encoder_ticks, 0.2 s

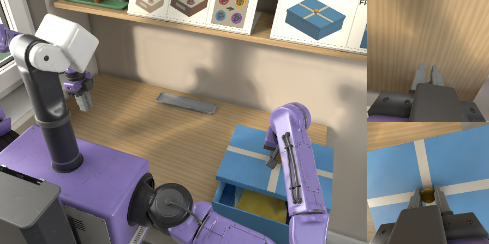R joints 110 103 95 124 -50 -114 59, 404 -444 148, 35 0 -94, 0 -100 0, 31. L joints 168 23 7 116 -5 -65 -57, 439 257 112, 1 -9 -100, -100 0 -1, 16. Torso joints 567. Base. Camera -329 -423 841, 72 28 -64, 37 -93 1
3296,3217,3126,3454,1479,750,2714,31,3964,2310,2123,3372,1989,1307,1402,16,567,0,0,2048

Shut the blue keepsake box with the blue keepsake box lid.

3296,3303,3151,3516,1517,720,2706,21,3963,2310,2123,3373,1987,1310,1402,16,568,0,0,2048
